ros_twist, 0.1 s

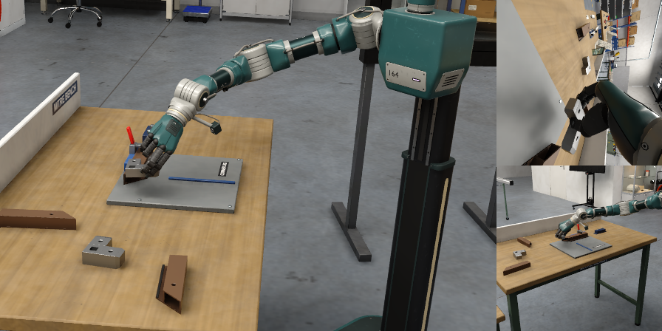R 758 -266 90, 48 -37 -79, 62 78 1, 25, tips 16 27 124, 23 68 125, 6 68 125, -10 43 56, -22 42 51. Base. Camera 1746 1158 793, -64 -68 -37, -74 67 5

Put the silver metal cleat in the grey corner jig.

twist: {linear: {x: 0.054, y: 0.025, z: -0.099}, angular: {x: 0.01, y: 0.00, z: -0.14}}
gripper: {position: 0.011}
thumb: {thumb_x: 0.000, thumb_y: 0.000, thumb_z: 0.000}
index: {index_x: 0.000, index_y: 0.000, index_z: 0.000}
middle: {middle_x: 0.000, middle_y: 0.000, middle_z: 0.000}
ring: {ring_x: 0.000, ring_y: 0.000, ring_z: 0.000}
little: {little_x: 0.000, little_y: 0.000, little_z: 0.000}
cmd_vel: {linear: {x: 0.000, y: 0.000}, angular: {z: 0.00}}
